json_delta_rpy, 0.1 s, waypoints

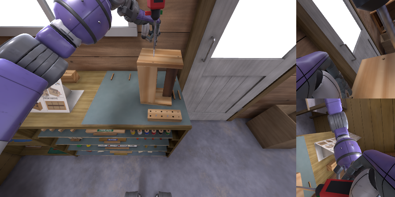R 530 -19 505, 64 18 -74, -29 96 -3, 36, tips 15 21 124, 21 71 125, 5 72 125, -13 71 122. L 656 -25 323, 13 -23 -97, -49 83 -26, 0, tips 21 -44 80, 18 -46 124, 6 -43 75, -10 -41 66. Base. Head 1 49. Camera 161 1 501, 66 1 -76, 1 -100 0

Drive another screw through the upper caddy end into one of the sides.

{"right": {"position": {"x": -1.3, "y": 0.1, "z": -2.4}, "rotation": {"roll": 0.1, "pitch": -0.2, "yaw": 0.0}, "grip": 0.23, "thumb": {"thumb_x": 1.0, "thumb_y": 37.9, "thumb_z": -14.7}, "index": {"index_x": -0.6, "index_y": -21.7, "index_z": -6.3}, "middle": {"middle_x": 0.3, "middle_y": -11.1, "middle_z": -4.0}, "ring": {"ring_x": 0.6, "ring_y": -7.0, "ring_z": -1.8}}, "left": {"position": {"x": -0.3, "y": 0.5, "z": -5.1}, "rotation": {"roll": 0.0, "pitch": -0.2, "yaw": 0.1}, "thumb": {"thumb_x": 0.7, "thumb_y": 0.2, "thumb_z": -0.4}, "index": {"index_x": -0.4, "index_y": -2.2, "index_z": 0.4}, "middle": {"middle_x": 0.0, "middle_y": 0.0, "middle_z": -0.1}, "ring": {"ring_x": 0.1, "ring_y": 0.3, "ring_z": 0.8}}, "base": {"forward": 0.4, "left": -0.1, "turn_left": 0.0}, "head": {"pan": -0.2, "tilt": 0.0}}
